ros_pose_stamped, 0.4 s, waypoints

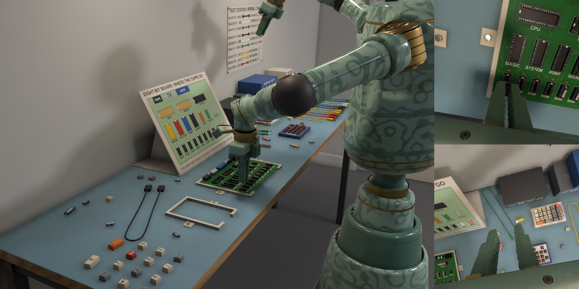R 487 -370 416, 40 -12 -91, -27 -96 1, 22. L 437 210 48, 1 0 -100, -26 -96 0, 6. Base. Camera 233 1349 574, 23 -91 -34, -97 -24 0
right_pose: {position: {x: 0.4868, y: -0.3702, z: 0.4159}, orientation: {x: 0.968, y: -0.130, z: 0.213, w: 0.036}}
right_gripper: {position: 0.0220}
left_pose: {position: {x: 0.4368, y: 0.2104, z: 0.0476}, orientation: {x: 0.991, y: -0.133, z: 0.005, w: 0.001}}
left_gripper: {position: 0.0063}
base: {forward: 0.0000, left: 0.0000, turn_left: 0.000}

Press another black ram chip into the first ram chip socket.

right_pose: {position: {x: 0.4867, y: -0.3703, z: 0.4158}, orientation: {x: 0.968, y: -0.130, z: 0.213, w: 0.036}}
right_gripper: {position: 0.0214}
left_pose: {position: {x: 0.4362, y: 0.2106, z: 0.0438}, orientation: {x: 0.992, y: -0.127, z: 0.004, w: 0.000}}
left_gripper: {position: 0.0002}
